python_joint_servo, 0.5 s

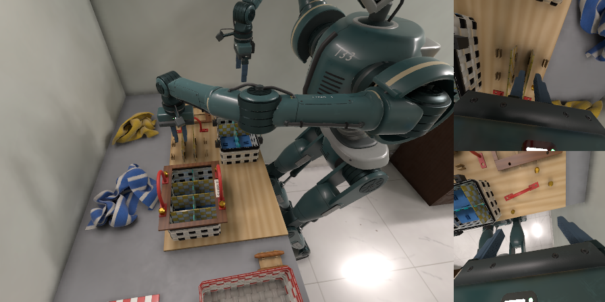R joints -6 138 2 137 124 -53 39, 297 -292 206, 0 0 -100, 0 -100 0, 110. L joints 89 -6 -102 46 -83 81 -39, 556 -45 95, 0 0 -100, 100 -1 0, 20. Torso joints 362. Base. Camera 474 541 614, -10 -69 -72, -99 14 0
right.servo_j([-0.111, 2.410, 0.038, 2.391, 2.156, -0.928, 0.687])
right.gripper.move(0.110)
left.servo_j([1.552, -0.111, -1.772, 0.797, -1.443, 1.415, -0.685])
left.gripper.move(0.020)
torso.move(0.362)
base.move(0.000, 0.000, 0.000)

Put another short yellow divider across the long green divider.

left.servo_j([1.514, -0.117, -1.788, 0.782, -1.458, 1.383, -0.688])
